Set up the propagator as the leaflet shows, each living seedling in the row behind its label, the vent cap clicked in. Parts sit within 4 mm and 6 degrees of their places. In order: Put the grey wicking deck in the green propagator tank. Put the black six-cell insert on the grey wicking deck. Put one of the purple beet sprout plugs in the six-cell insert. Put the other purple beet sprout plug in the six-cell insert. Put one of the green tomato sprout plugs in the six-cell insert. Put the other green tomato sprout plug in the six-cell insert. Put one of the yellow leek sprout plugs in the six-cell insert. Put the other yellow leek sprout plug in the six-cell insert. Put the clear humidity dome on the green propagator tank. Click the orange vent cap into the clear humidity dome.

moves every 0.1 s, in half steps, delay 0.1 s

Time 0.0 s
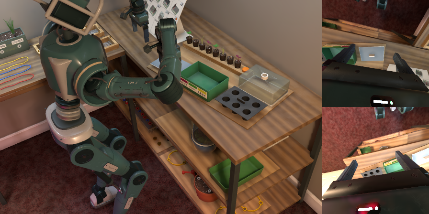C542 R493727551499600500451500587110e492684478 L460731638500600500450500586110e401683683

hold
B501499497
B504498489
B508496478
B511493466
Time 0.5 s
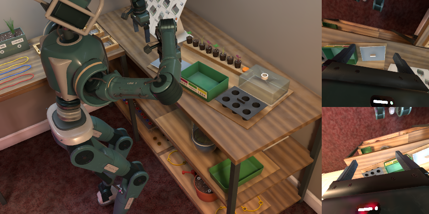C542 R494727549499600500452500588110e492684476 L463731636500600500452500587110e403683683

B515491455
B518489446
B520487438
B522485432
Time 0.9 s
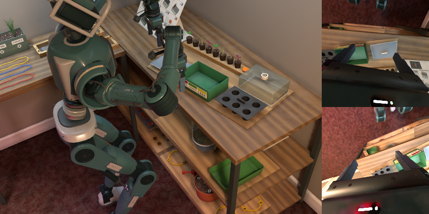C542 R499727534499600500465500594110e487684464 L480731625500600500464500593110e425683680

B524484426
B526483422
B527483419
B527482418
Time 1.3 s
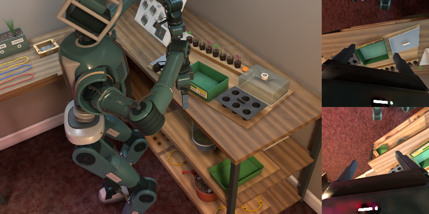C542 R503727510499600500486500599110e477684444 L505731602500600500485500599110e462683669

B526483420
B525483423
B523484427
B521485433
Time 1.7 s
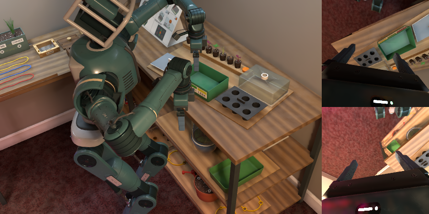C542 R502727483499600500510500600110e460684426 L525731573500600500509500600110e499683647

B519488440
B517490448
B514492458
B511493469
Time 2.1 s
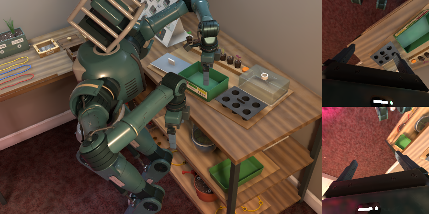C542 R496727465499600500526500596110e445684414 L534731549500600500526500597110e523683625

B507496480
B503498491
hold
hold
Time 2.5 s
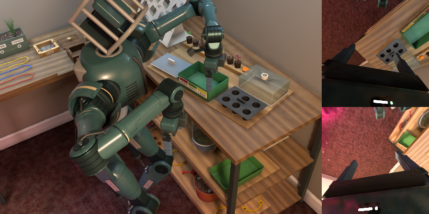C542 R494727459499600500531500595110e439684411 L536731542500600500530500595110e531683616

hold
hold
L506506521500488500460
L513512547500472500460
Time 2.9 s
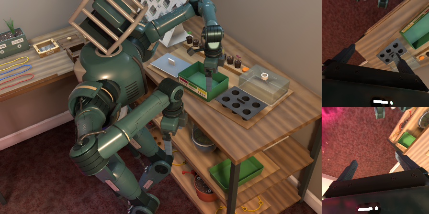C542 R494727459499600500531500595110e439684411 L536731542500600500530500595110e530683616

L521518577500454500460
L525524597500442500460
L523528612500436500460
L516530615500434500460e442530597
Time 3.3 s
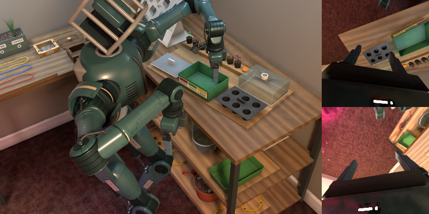C542 R494727459499600500531500595110e439684411 L541735560500600500495500600074e526687630

L510530616500432500460
L505530614500432500463
L498530615500434500500
L489530615503434501500
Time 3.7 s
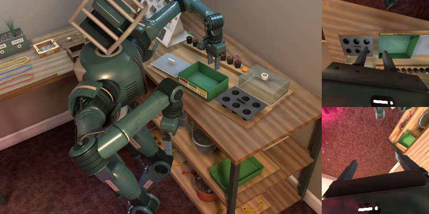C542 R494727459499600500531500595110e439684411 L542742584500600499448501585038e512695650

L480532616503434501500
L474532612500434500500
L466532609500432500500
L458532607501432502500
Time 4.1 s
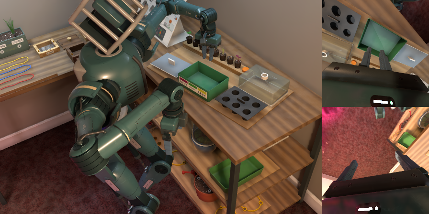C542 R494727459499600500531500595110e439684411 L537749608500600499414501550024e492706663

L452532603503434501500e388558526
L444532601502434499500e380550516
L436534595500434500500e369526508
L428532593501432502500e365492499
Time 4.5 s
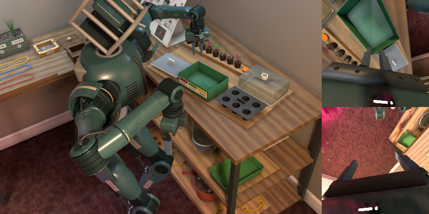C542 R494727459499600500531500595110e439684411 L526756630500600500400500503024e468717669

L426528587500432500500e372484487
L422528585500434500500e375500476
L418528578500436500500
L418526569501438502500e395490462
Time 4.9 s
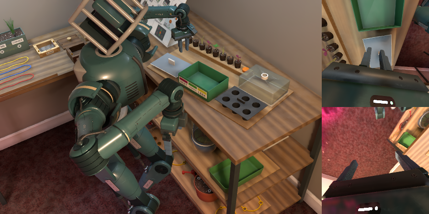C542 R494727459499600500531500595110e439684411 L509762648500600499410500456024e440716666

L435520553501452502500e423480468
L456514536501468502500
L478508518500484500500
L492502506500494500500
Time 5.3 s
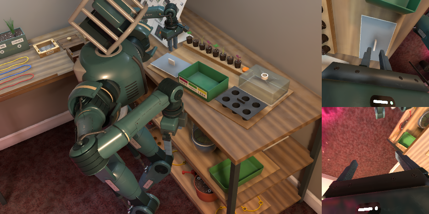C542 R494727459499600500531500595110e439684411 L497766658500600500429500430024e423714659

L500500500
hold
L499504498
L499520498
L500542500
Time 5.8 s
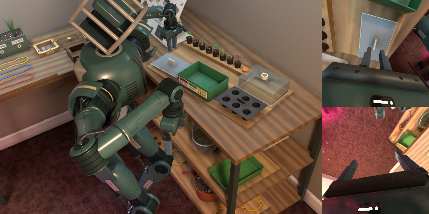C542 R494727459499600500531500595110e439684411 L496766658500600500429500429024e421714659

L500562500e502512499
L501574497e504502503
L501572497e508486507
L500560500e514472511
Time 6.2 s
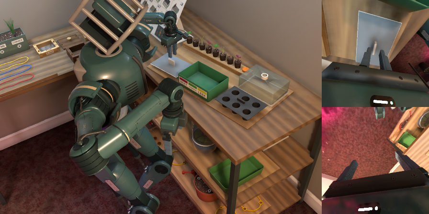C542 R494727459499600500531500595110e439684411 L496778658500600500429500429024e422715659

L500542500e516476510
L500526500e510486506
L500514500e504496503
Le503498501
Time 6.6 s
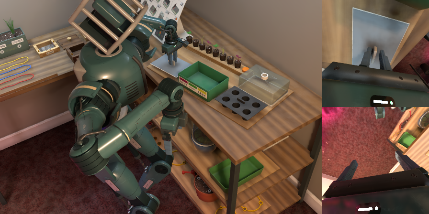C542 R494727459499600500531500595110e439684411 L496788658500600500429500429024e425711661

hold
L500500500500500500484
L500500500
hold
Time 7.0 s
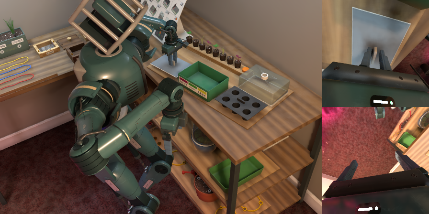C542 R494727459499600500531500595110e439684411 L496788658500600500429500429019e425711661

hold
hold
hold
L500484500500500500497e501480502
Re500500500 L500464500e500460500
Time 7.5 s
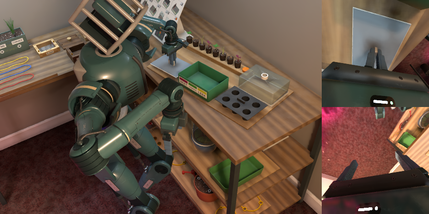C542 R494727459499600500531500595110e439684411 L496788658500600500429500429008e425711661

L499440498
L503420496
L515414481500502500500
L530420462e523494511
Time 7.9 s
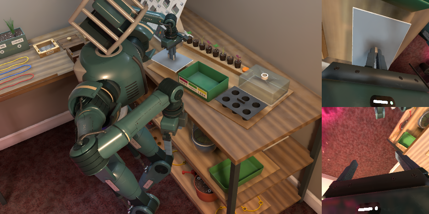C542 R494727459499600500531500595110e439684411 L496777658500600500429500429007e424703660

L547440442500502500500
L558462430500502500500
L564480423
L566490422500502500500e607508529
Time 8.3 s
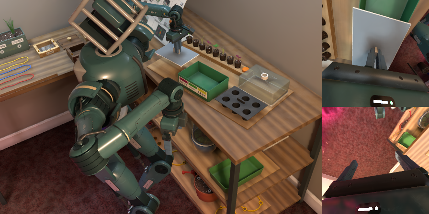C542 R494727459499600500531500595110e439684411 L506764647500600500428500430007e433702664

L566498419500502500500e611512524
L566504419500502500500e622516514
L565510420500502500500
L566516422
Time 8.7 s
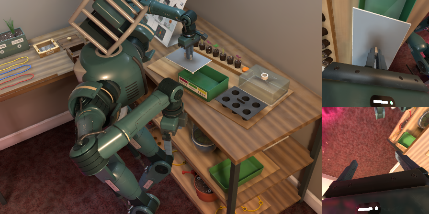C542 R494727459499600500531500595110e439684411 L520763630500600501427500431007e457704670

L563524425499502498500
L558530432
L538538456
L517538480500500500500
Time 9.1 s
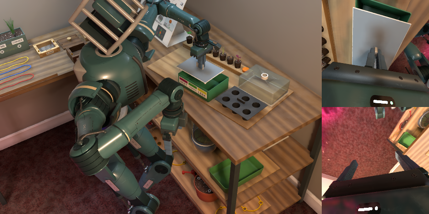C542 R494727459499600500531500595110e439684411 L533768615500600501426500432007e481707667

L503524496
hold
hold
hold
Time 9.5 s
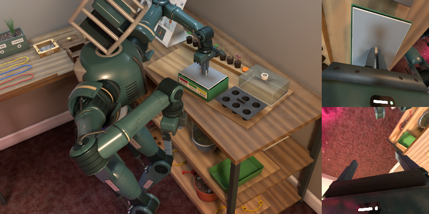C542 R494727459499600500531500595110e439684411 L535773612500600501426500432007e485708666

hold
L501506502
L501512502500502500500
L501520502498502501500
L500526500
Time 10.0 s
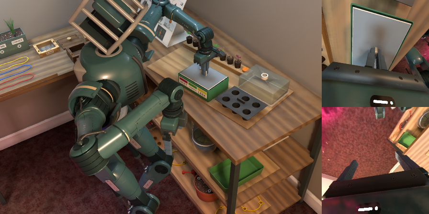C542 R494727459499600500531500595110e439684411 L536775612500600500426500433007e485708666

L500542500
L502554499
L500550500
L499534498
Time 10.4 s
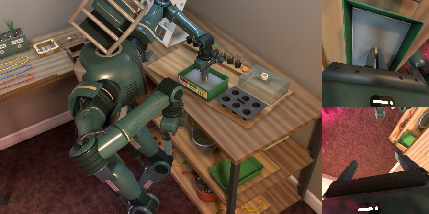C542 R494727459499600500531500595110e439684411 L536784612500600500426500433007e487708666

L499516498
hold
hold
L501500502500500500515
hold
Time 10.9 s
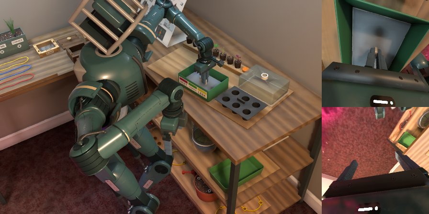C542 R494727459499600500531500595110e439684411 L536788612500600500426500433007e488709665

hold
hold
L500496500
L500482500
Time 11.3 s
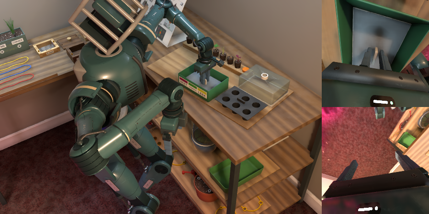C542 R494727459499600500531500595110e439684411 L536788612500600500426500433022e488709665

L501462497
L510436488500502500500
L522418473500502500503
L545426448500502500500
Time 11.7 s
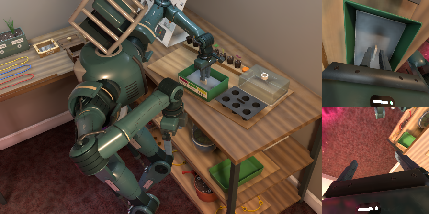C542 R494727459499600500531500595110e439684411 L536780612500600500426500433022e487708665

L566444426
L576464412500502500500e608510438
L579480408500502500503e608502425
L581490407500502500503e598506419
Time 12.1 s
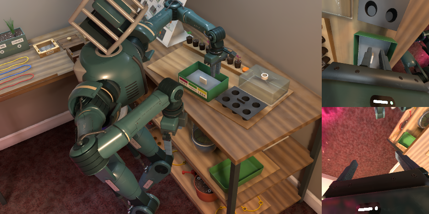C542 R494727459499600500531500595110e439684411 L549767598500600500425500434022e503710657

L581496405500502500500e590508412
L579502408
L574506415
L558508432499502498500
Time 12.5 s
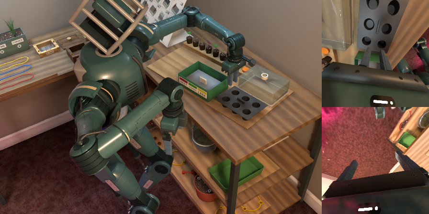C542 R494727459499600500531500595110e439684411 L566766578499600500424499435025e523711639

L540508455
L520504478
L506502495
hold
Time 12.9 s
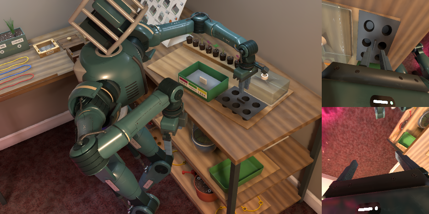C542 R494727459499600500531500595110e439684411 L575767568499600500423500436025e530712627

hold
hold
L500518500
L501536502
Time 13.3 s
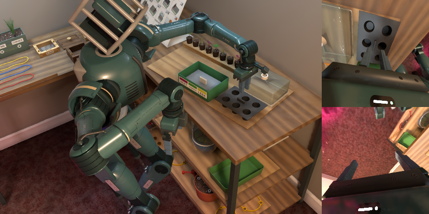C542 R494727459499600500531500595110e439684411 L575767568500600500423500436025e530712628

L501556502
L502564499502498499500
L500560500
L500548500
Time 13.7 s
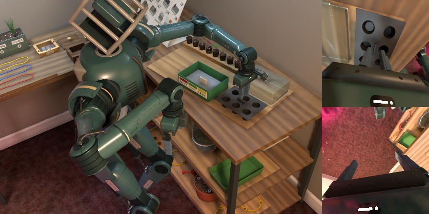C542 R494727459499600500531500595110e439684411 L575777568500600500424500435025e530717627

L500532500
L500522500
hold
L500504500
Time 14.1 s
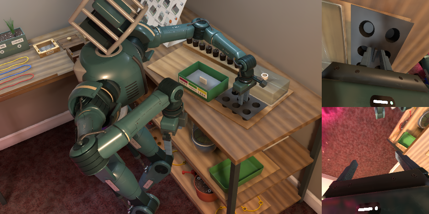C542 R494727459499600500531500595110e439684411 L575785568500600501424501435025e530720626

hold
L500500500500500500482
hold
hold
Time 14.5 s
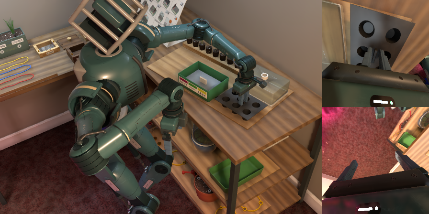C542 R494727459499600500531500595110e439684411 L575786568500600501424501435016e530720626

hold
hold
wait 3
L500482500
L500460500
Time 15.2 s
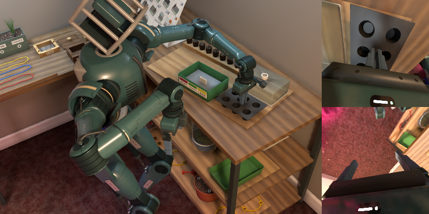C542 R494727459499600500531500595110e439684411 L575786568500600501424501435007e530720626

L501430502
L495410507
L476408528
L456422550500498500500
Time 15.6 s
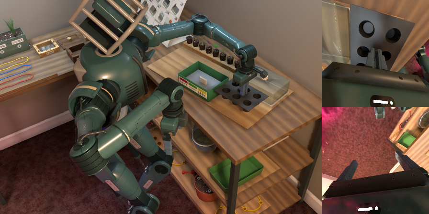C542 R494727459499600500531500595110e439684411 L575770569500600500424501435007e530715628

L440448571
L431468580e438482585
L427486586e428488584
L425496586499498503500e418492582
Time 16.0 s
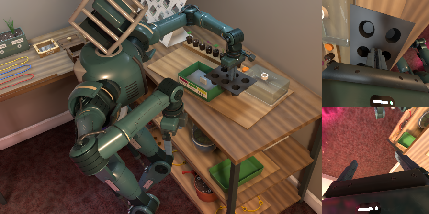C542 R494727459499600500531500595110e439684411 L562760584501600500425501434007e520710643

L425506586
L425514586
L426522585
L431528580500498500500
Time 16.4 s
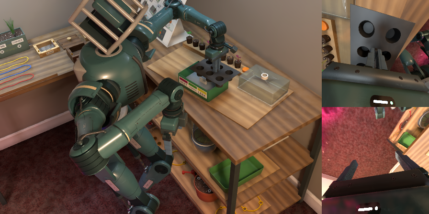C542 R494727459499600500531500595110e439684411 L546761601500600500425500434007e501709659

L448542560
L467554537
L486556516
L496548505
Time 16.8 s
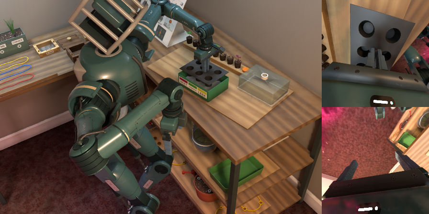C542 R494727459499600500531500595110e439684411 L536771613501600500426500433007e484707666

L500528500
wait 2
L500500500
hold
L502500499
L503500496498500501500
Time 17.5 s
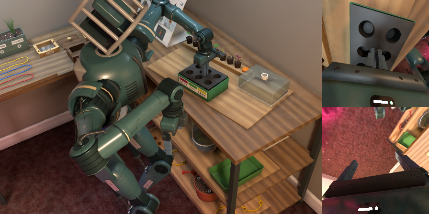C542 R494727459499600500531500595110e439684411 L536776613501600500426500433007e485707666

L503502496496500497500
L500504500495500496500
L497506504
L496506505
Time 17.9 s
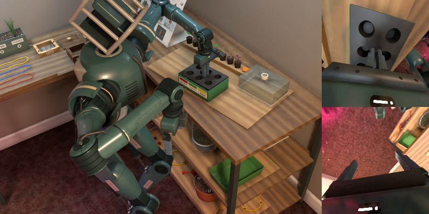C542 R494727459499600500531500595110e439684411 L536777612502600498426500433007e484707666

L496508502501500502500
L500510500502500504500
L502510499505500504500
L502510499
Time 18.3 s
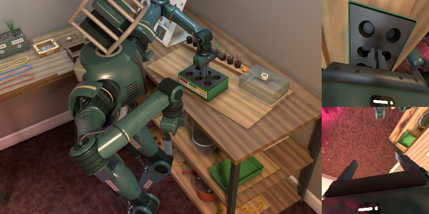C542 R494727459499600500531500595110e439684411 L535778613501600498426499433007e484707666

hold
hold
hold
L499502498500500500515
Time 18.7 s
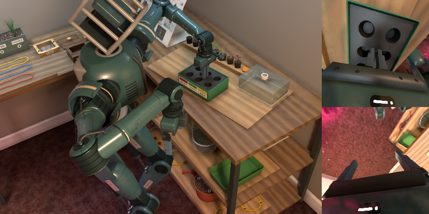C542 R494727459499600500531500595110e439684411 L536780613500600500426500433007e486708666

hold
L500500500
hold
L501490502
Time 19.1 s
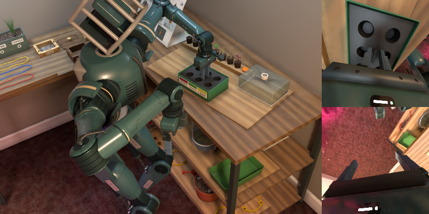C542 R494727459499600500531500595110e439684411 L535780613500600500426500433022e486708666

L502472504
L506458524500504500530
L511452562500508500500e458494515
L517458595500510500500e445496515
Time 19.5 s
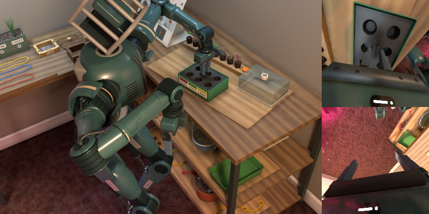C542 R494727459499600500531500595110e439684411 L536773616500600500424500435028e484707667

L520472613500512500500
L522482621500514500500
L523488625500514500500
L523492625502514499500
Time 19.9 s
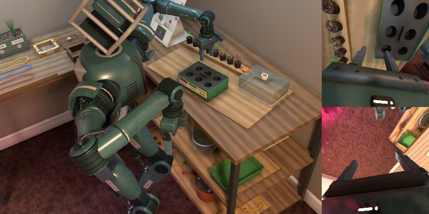C542 R494727459499600500531500595110e439684411 L540768640500600499419499441052e472706669

L523496625502514499500e492504502
L522498623502514499500
L523500621502514499500
L520502604502512499500
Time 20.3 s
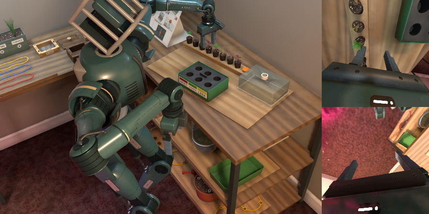C542 R494727459499600500531500595110e439684411 L544767667500600499414500450052e470706669

L514502576502508499500
L509502545
L505500518503502501500
hold
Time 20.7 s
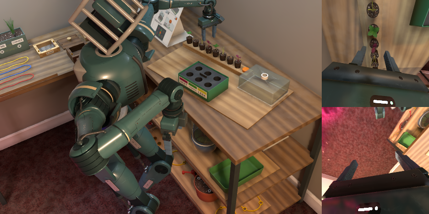C542 R494727459499600500531500595110e439684411 L546767681500600500411500454052e473705669

hold
hold
L503516501499500498500
L504534503
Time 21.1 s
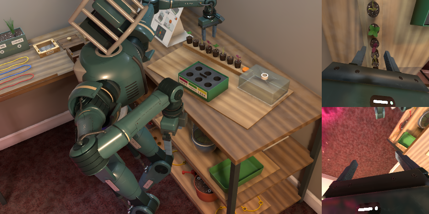C542 R494727459499600500531500595110e439684411 L547767681500600501411500454052e473705669

L503552501
L502562499500502500497
L500556500
L500542500500500500497
